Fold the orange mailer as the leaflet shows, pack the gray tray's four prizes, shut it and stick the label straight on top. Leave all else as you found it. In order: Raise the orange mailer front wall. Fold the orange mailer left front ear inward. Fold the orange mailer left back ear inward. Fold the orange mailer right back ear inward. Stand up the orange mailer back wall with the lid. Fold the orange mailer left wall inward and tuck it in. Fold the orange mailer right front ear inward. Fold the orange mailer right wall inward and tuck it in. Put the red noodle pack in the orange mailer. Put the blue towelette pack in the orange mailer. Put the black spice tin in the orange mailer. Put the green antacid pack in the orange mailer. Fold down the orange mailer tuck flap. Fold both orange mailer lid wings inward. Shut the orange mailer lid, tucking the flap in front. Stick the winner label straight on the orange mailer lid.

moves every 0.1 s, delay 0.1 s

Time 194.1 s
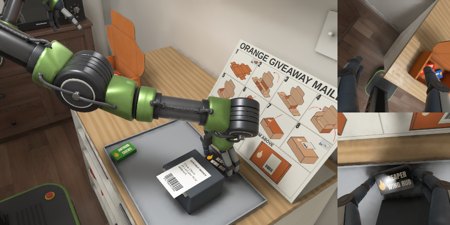C538 R536652383509599506553500415080t500452646i512549647m488549647e456577372 L390613541526595515587483454126t500576646i512426647m488426647e327620485

Rt500505500i500495500m500495500
Rt500499500i500495500m500501500
Rt500499500i500495500m500501500
Ri500495500
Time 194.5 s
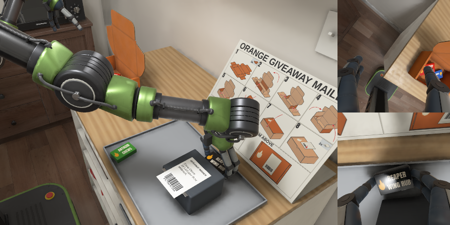C538 R536652383509599506553500415075t500454646i512544647m488548647e456577372 L390613541526595515587483454126t500576646i512426647m488426647e327620485

Rt500504500i500499500m500498500
Rt500510500i500496500m500494500
Rt500515499i500492500m500490500
Rt500514499i500490499m500489500
Rt500514498i500488498m500487499
Ri500487498
